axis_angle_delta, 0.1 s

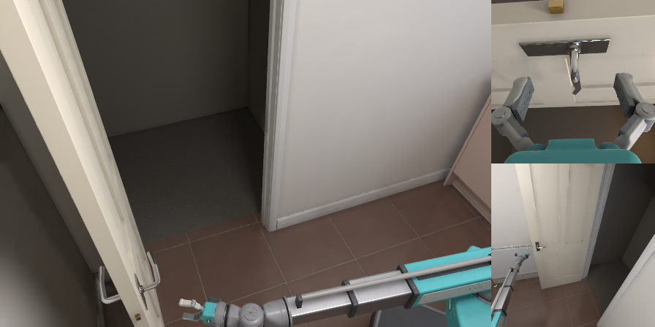R 860 531 1022, 96 28 -1, 1 -1 100, 70. Camera 490 896 2083, 30 -64 -71, -91 -43 0

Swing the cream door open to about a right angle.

done
